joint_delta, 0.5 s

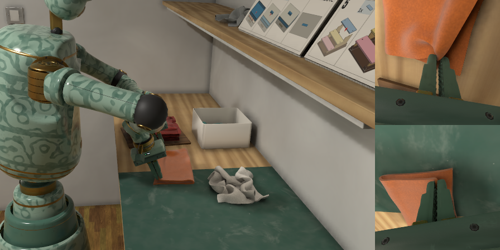R joints 96 37 -122 128 -163 79 2, 417 -136 31, 37 6 -93, -92 12 -36, 2. L joints 64 35 -82 117 68 -101 14, 464 105 31, 38 -6 -92, -92 11 -38, 5. Torso joints 271. Base. Camera 219 -1402 693, 21 91 -35, 98 -21 5

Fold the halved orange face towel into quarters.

R499501500500499500500520 L498501499501498501501517 B500500500
